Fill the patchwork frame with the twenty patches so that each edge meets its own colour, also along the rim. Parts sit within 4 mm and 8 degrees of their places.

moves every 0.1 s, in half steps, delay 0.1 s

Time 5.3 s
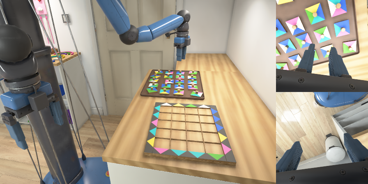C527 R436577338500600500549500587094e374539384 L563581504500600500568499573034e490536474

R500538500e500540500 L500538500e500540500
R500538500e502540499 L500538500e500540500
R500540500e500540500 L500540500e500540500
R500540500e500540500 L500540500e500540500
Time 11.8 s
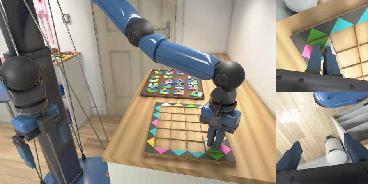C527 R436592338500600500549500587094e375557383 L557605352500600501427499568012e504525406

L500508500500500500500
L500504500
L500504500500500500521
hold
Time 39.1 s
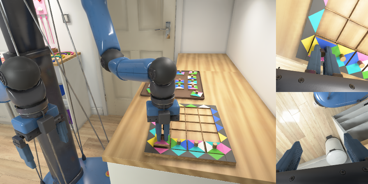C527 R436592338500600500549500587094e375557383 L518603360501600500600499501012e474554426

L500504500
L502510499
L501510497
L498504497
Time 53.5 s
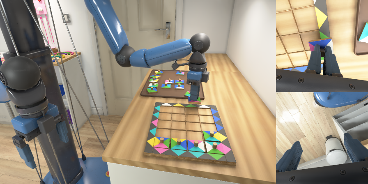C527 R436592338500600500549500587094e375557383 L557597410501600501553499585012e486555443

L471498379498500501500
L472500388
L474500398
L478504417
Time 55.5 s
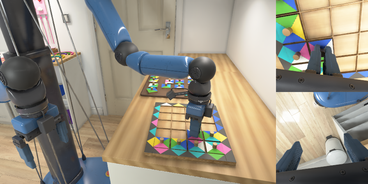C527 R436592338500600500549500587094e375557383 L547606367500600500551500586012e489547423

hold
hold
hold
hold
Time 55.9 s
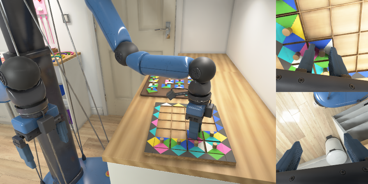C527 R436592338500600500549500587094e375557383 L547606367500600500551500586033e489547423

L500498500
L500484500
L499468503
L499464513500498500500
L495470527500496500500
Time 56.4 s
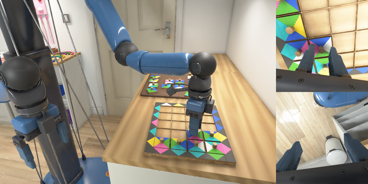C527 R436592338500600500549500587094e375557383 L546602368500600500551500586033e489547423

L490480549500492500500
L485488571500488500500
L481494593500484500500
L478498608501480502500
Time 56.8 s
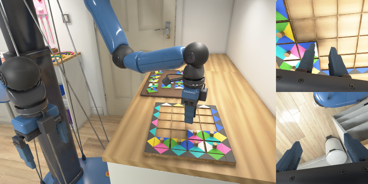C527 R436592338500600500549500587094e375557383 L544598380501600500545500589033e485552430

L476500619501480502500
L475502625502480499500
L475502625502478499500
L475500625501478502500
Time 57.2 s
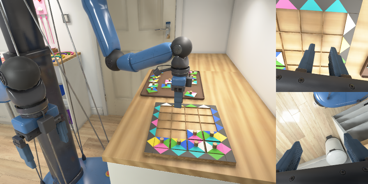C527 R436592338500600500549500587094e375557383 L539598407501600500530500595033e474559445

L475500625501478502500
L476502626503478501500
L476502626502478499500
L475500625502478499500
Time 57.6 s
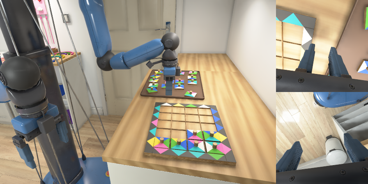C527 R436592338500600500549500587094e375557383 L533598435500600500513500599033e461562456

L476500626503478501500
L477502625501478502500
L477502625501478502500
L477502625503478501500
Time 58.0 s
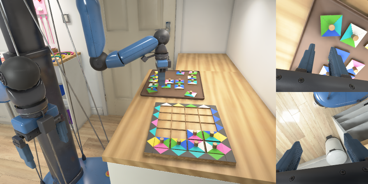C527 R436592338500600500549500587094e375557383 L528598463500600499496501600033e452563459

L478500618502480499500
L478500608502482499500
L484504591503484501500
L488508571503488501500
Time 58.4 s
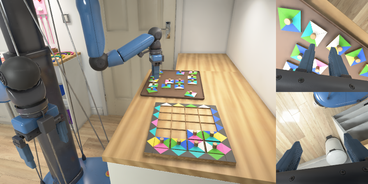C527 R436592338500600500549500587094e375557383 L523598488500600500481501598033e451563459

L494516546503492501500
L497522525
L499516513
hold
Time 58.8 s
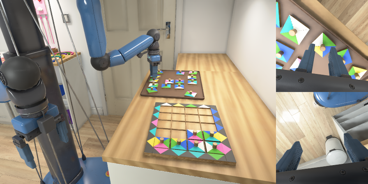C527 R436592338500600500549500587094e375557383 L521601496500600500477500597033e453563460

L500500500
hold
L500502500
L500516500
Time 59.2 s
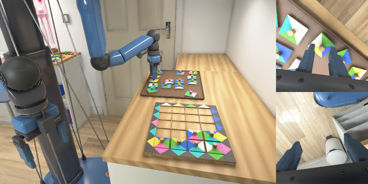C527 R436592338500600500549500587094e375557383 L521602497500600501477499597033e453563460

L500530500
L500526500
L500516500500500500474
hold
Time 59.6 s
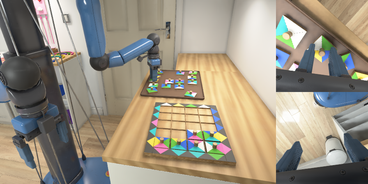C527 R436592338500600500549500587094e375557383 L521607497500600501477499597033e452563459

hold
hold
L500500500
hold
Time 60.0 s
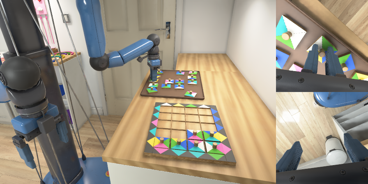C527 R436592338500600500549500587094e375557383 L521607497500600501477499597014e452563459

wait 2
L500498500
L500480500
L499462498
L501458487500502500500
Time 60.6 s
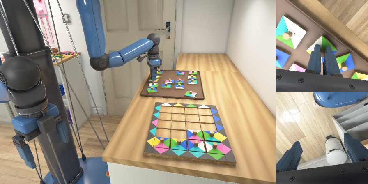C527 R436592338500600500549500587094e375557383 L521606497500600501477499597012e452563459

L503464475500508500500
L504474455500516500500
L507486432498522501500
L509494409498528501500
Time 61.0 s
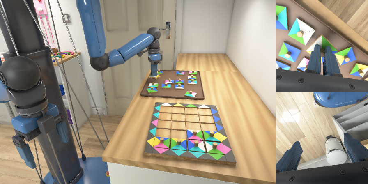C527 R436592338500600500549500587094e375557383 L522598491500600501483499599012e452563459

L510498392500534500500
L510500385499538498500
L511500379497538499500
L512500377497538499500
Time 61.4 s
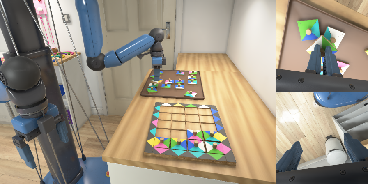C527 R436592338500600500549500587094e375557383 L524597468500600502508498600012e448563459

L512500377498540501500
L513500378498540501500
L512500377497540499500
L514500375497540499500
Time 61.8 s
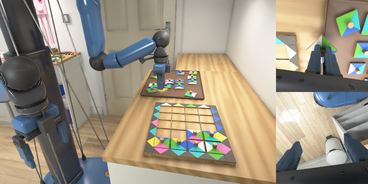C527 R436592338500600500549500587094e375557383 L526597441500600502537498593012e453563459

L514500375498540501500
L514500375498540501500
L514498375497538499500
L514498375497538499500
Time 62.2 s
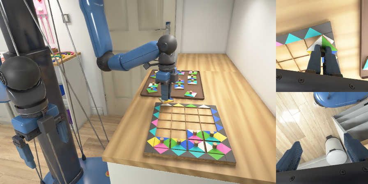C527 R436592338500600500549500587094e375557383 L529597413500600501564499577012e463562452

L513500378498540501500
L512500384498538501500
L511500394497534499500
L511504413499528498500
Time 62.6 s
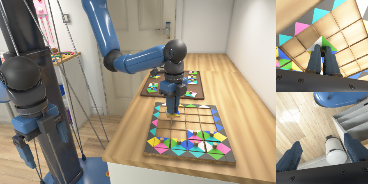C527 R436592338500600500549500587094e375557383 L531597387500600501583499555012e474558439

L509510433500522500500
L506522456498514501500
L503532475497508499500
L501524490
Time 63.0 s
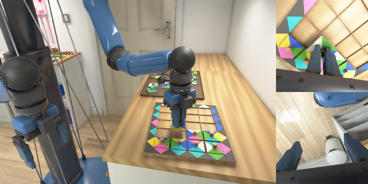C527 R436592338500600500549500587094e375557383 L533600371500600501592500540012e480553429

hold
hold
hold
L503504501
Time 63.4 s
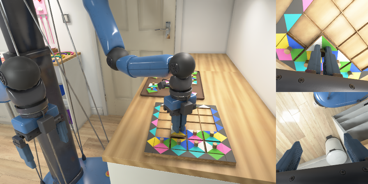C527 R436592338500600500549500587094e375557383 L533603370501600500592499539012e479553429

L503510501
L502512499
L500512500
L500508500
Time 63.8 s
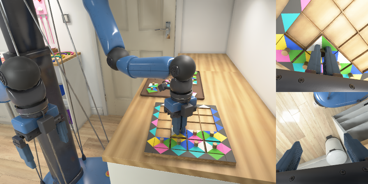C527 R436592338500600500549500587094e375557383 L533605370501600500592499539012e480553429

L500504500500500500521
hold
hold
hold
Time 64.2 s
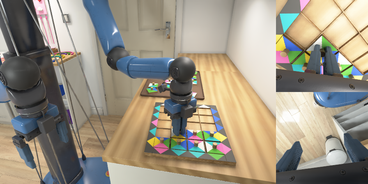C527 R436592338500600500549500587094e375557383 L533606370501600500592499539020e480553429

hold
hold
L500498500
L500484500
L499468503
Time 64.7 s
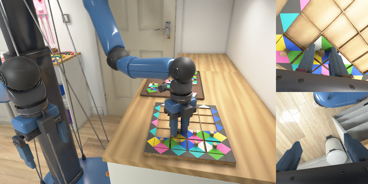C527 R436592338500600500549500587094e375557383 L533606370501600500592499539033e480553429

L501464513
L504470526
L510480546
L515488569500498500500
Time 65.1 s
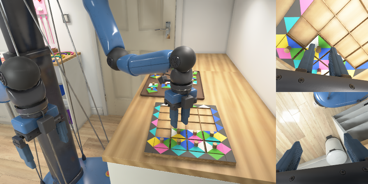C527 R436592338500600500549500587094e375557383 L534599374501600500592499539033e479554430

L520496591
L521500608
L523500618501498502500
L525500622
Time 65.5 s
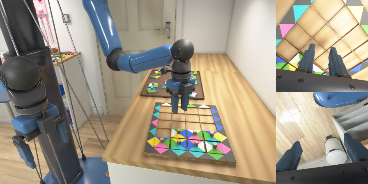C527 R436592338500600500549500587094e375557383 L539598395500600499592500540033e476558440

L525500622502498499500
L526500623
L528500622502498499500
L528500622
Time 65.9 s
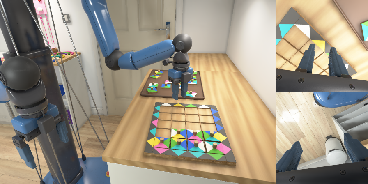C527 R436592338500600500549500587094e375557383 L544598419501600500591500541033e473560450

L526500623
L525500622502498499500
L526500616
L524500605501498502500
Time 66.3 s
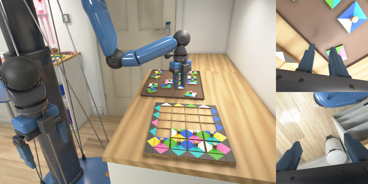C527 R436592338500600500549500587094e375557383 L549598447501600500591499542033e473561456

L519504587
L516508566502498499500
L511516543
L506520525
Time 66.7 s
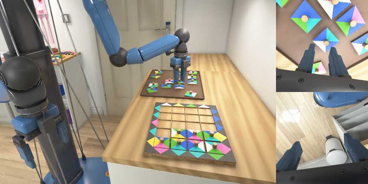C527 R436592338500600500549500587094e375557383 L554599467500600499590500544033e476560461

L502514511
hold
L500500500
hold
L500502500
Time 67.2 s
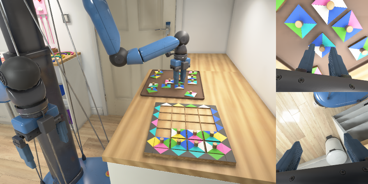C527 R436592338500600500549500587094e375557383 L554602470501600500590499544033e476560462

L500516500
L500528500
L500526500
L500516500500500500474
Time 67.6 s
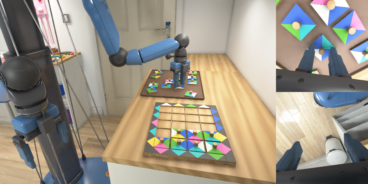C527 R436592338500600500549500587094e375557383 L554606470500600500590500544033e476560461

hold
hold
L500500500
hold
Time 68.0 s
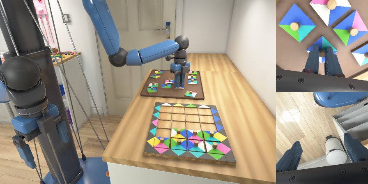C527 R436592338500600500549500587094e375557383 L554607470500600500590500544013e475560461

hold
L500496500
L500480500
L501462497
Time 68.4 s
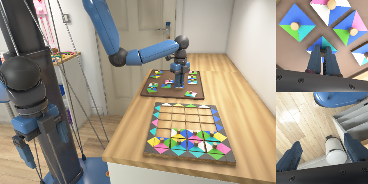C527 R436592338500600500549500587094e375557383 L554607470500600500590500544012e475560461

L495458489500496500500
L491464475500488500500
L483476454500478500500
L477486434500470500500
